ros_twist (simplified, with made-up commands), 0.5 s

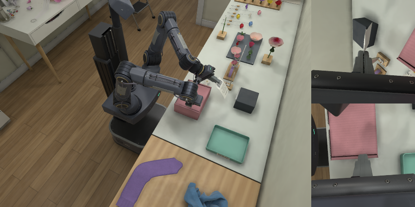R 488 -111 157, 0 41 -91, 100 2 1, 0. L 563 71 184, 78 26 -58, -60 0 -80, 0. Base. Camera 668 -806 1117, -30 50 -81, 88 46 -4

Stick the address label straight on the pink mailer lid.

right_twist: {linear: {x: 0.000, y: 0.000, z: 0.000}, angular: {x: 0.00, y: 0.00, z: 0.00}}
right_gripper: {position: 0.000}
left_twist: {linear: {x: -0.191, y: -0.109, z: -0.002}, angular: {x: 0.00, y: 0.00, z: 0.00}}
left_gripper: {position: 0.000}
cmd_vel: {linear: {x: 0.000, y: 0.000}, angular: {z: 0.000}}
